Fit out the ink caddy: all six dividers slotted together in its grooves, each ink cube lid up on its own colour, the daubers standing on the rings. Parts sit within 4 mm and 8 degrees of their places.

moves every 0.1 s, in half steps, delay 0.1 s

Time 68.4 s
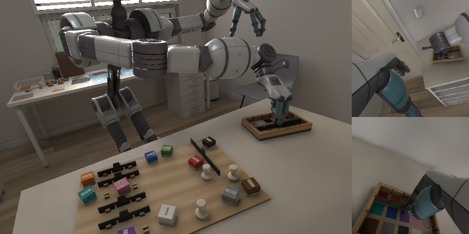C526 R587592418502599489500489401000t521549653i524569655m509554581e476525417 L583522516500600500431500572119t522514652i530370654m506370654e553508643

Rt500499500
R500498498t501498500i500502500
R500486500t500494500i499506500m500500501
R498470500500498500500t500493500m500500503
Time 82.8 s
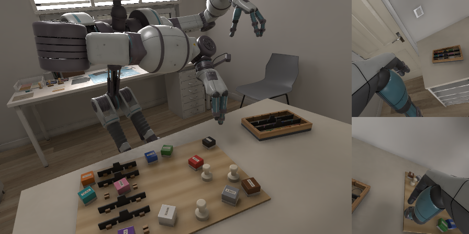C526 R526578407502599490507490401004t521541653i524576655m509554593e426506381 L583523516500600500431500572119t522514652i530370654m506370654e553508643

R392500461e380496469
R392500461502498500500e380496477
R394502462502498500500e377496483
R394500462502496502500e375500490
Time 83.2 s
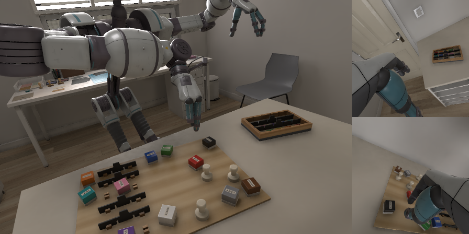C526 R505578399503600491509491401004t521541653i524576655m509554593e402505375 L583523516500600500431500572119t522514652i530370654m506370654e553508643

R394500462502496502500e368500495
R391500463502496500500e366498505
R391502463e360502510
R394496462502496500500 Le500498500
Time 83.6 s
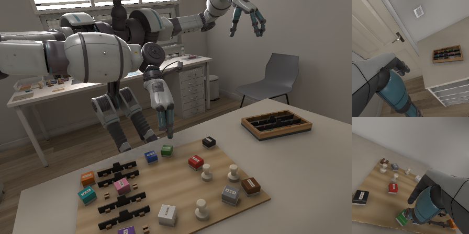C526 R480578390503600492512492401004t521541653i524576655m509554593e368505375 L583523516500600500431500572119t522514652i530370654m506370654e553508643

R394502462e356522529
R394496460502496500500e355522541
R391504463e358520548
R401502465500496500500e371510553
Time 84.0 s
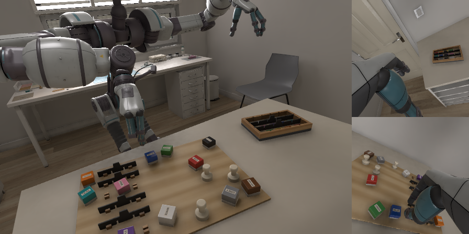C526 R459578382502600493515493401004t521541653i524576655m509554593e339508382 L583523516500600500431500572119t522514652i530370654m506370654e553507643

R413500468e390508553
R437500478500498500500
R460500485
R483500494
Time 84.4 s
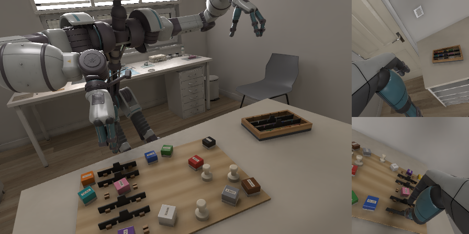C526 R444578377503600493517493402004t521541653i524576655m509554593e323509390 L582523516500600500431500572119t522514652i530370654m506370654e553508643

R495500497
hold
hold
hold
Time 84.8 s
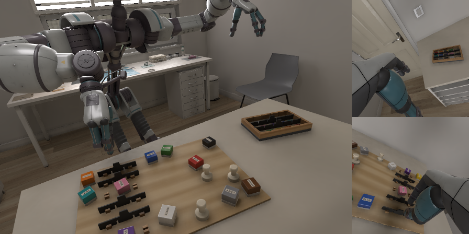C526 R441578376503600493517493402004t521541653i524576655m509554593e321510392 L583523516500600500431500572119t522514652i530370654m506370654e553508643

R500508498
R503520497
R506538493
R508550492
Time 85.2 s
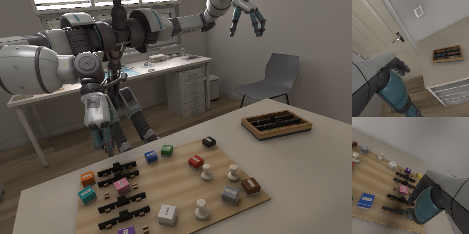C526 R442580376503600493517493402004t521541653i524576655m509554593e321510391 L583522516500600500431500572119t522514652i530370654m506370654e553508643

R506552491
R503548497t500501500i500497500
R500538500t500504500i501494500
R500526500t500505500i501494500
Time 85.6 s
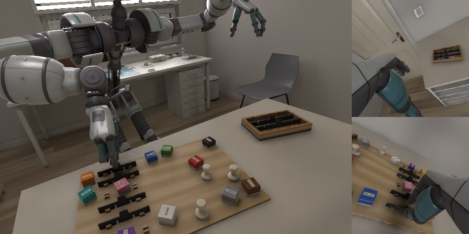C526 R443591374503600493517493402001t521542653i524573655m509554593e324513390 L583523516500600500431500572119t522514652i530370654m506370654e553508643

R500512500t500505500i501494500
R500504500t500504500i501494500
Rt500504500
Rt500501500
